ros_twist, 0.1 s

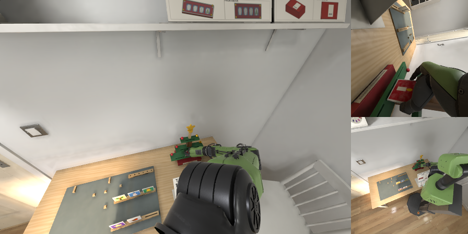R 255 -599 127, 53 -47 -71, 72 69 7, 43, tips 15 9 124, 15 89 125, 6 45 63, -10 43 56. Base. Head -60 39. Camera 92 -75 902, 39 -68 -63, -87 -50 0

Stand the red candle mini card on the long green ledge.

twist: {linear: {x: 0.003, y: 0.003, z: -0.009}, angular: {x: 0.00, y: 0.00, z: 0.00}}
gripper: {position: 0.028}
thumb: {thumb_x: 0.000, thumb_y: 0.000, thumb_z: 0.000}
index: {index_x: 0.000, index_y: 0.000, index_z: 0.000}
middle: {middle_x: 0.000, middle_y: 0.000, middle_z: 0.000}
ring: {ring_x: 0.000, ring_y: 0.000, ring_z: 0.000}
cmd_vel: {linear: {x: 0.000, y: 0.000}, angular: {z: 0.00}}
head: {pan: 0.00, tilt: 0.00}
